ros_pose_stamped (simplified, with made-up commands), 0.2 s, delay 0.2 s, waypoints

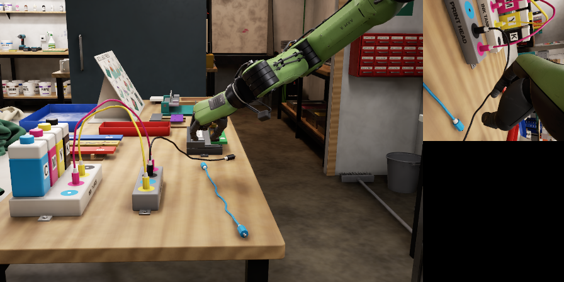R 352 -545 109, -35 -54 -76, 84 -54 0, 16, tips 15 25 124, 15 69 126, 7 43 74, -10 40 66. Base. Camera 1191 254 388, -71 -66 -24, -68 73 1
pose: {position: {x: 0.3519, y: -0.5449, z: 0.1093}, orientation: {x: 0.825, y: 0.449, z: -0.301, w: 0.165}}
gripper: {position: 0.0164}
thumb: {thumb_x: 0.0150, thumb_y: 0.0249, thumb_z: 0.1242}
index: {index_x: 0.0151, index_y: 0.0692, index_z: 0.1255}
middle: {middle_x: 0.0066, middle_y: 0.0432, middle_z: 0.0738}
ring: {ring_x: -0.0099, ring_y: 0.0404, ring_z: 0.0661}
base: {forward: 0.0000, left: 0.0000, turn_left: 0.000}

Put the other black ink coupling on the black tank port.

pose: {position: {x: 0.2775, y: -0.5706, z: 0.0972}, orientation: {x: 0.913, y: 0.204, z: -0.337, w: 0.104}}
gripper: {position: 0.0165}
thumb: {thumb_x: 0.0151, thumb_y: 0.0256, thumb_z: 0.1238}
index: {index_x: 0.0151, index_y: 0.0683, index_z: 0.1255}
middle: {middle_x: 0.0066, middle_y: 0.0435, middle_z: 0.0724}
ring: {ring_x: -0.0099, ring_y: 0.0407, ring_z: 0.0653}
